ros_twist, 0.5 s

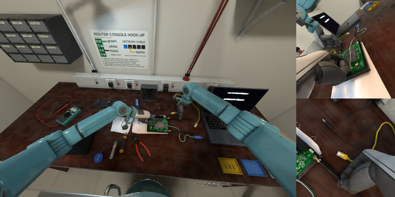R 532 -187 770, -63 1 -78, 78 -1 -63, 0, tips 15 38 124, 17 54 126, 6 44 64. L 483 35 764, 5 -14 -99, -32 94 -15, 0, tips 33 -78 95, 29 -110 121, 5 -40 64. Base. Head 3 47. Camera 155 5 1343, 68 4 -73, 6 -100 0

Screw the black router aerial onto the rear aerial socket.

right_twist: {linear: {x: 0.001, y: 0.001, z: -0.001}, angular: {x: 0.01, y: 0.32, z: 0.00}}
right_gripper: {position: 0.000}
right_thumb: {thumb_x: 0.000, thumb_y: 0.000, thumb_z: 0.000}
right_index: {index_x: 0.000, index_y: 0.000, index_z: 0.000}
right_middle: {middle_x: 0.000, middle_y: 0.002, middle_z: 0.000}
left_twist: {linear: {x: 0.000, y: 0.000, z: 0.000}, angular: {x: 0.00, y: 0.00, z: 0.00}}
left_gripper: {position: 0.000}
left_thumb: {thumb_x: 0.000, thumb_y: 0.000, thumb_z: 0.000}
left_index: {index_x: 0.000, index_y: 0.000, index_z: 0.000}
left_middle: {middle_x: 0.000, middle_y: 0.000, middle_z: 0.000}
cmd_vel: {linear: {x: 0.000, y: 0.000}, angular: {z: 0.000}}
head: {pan: 0.00, tilt: 0.00}
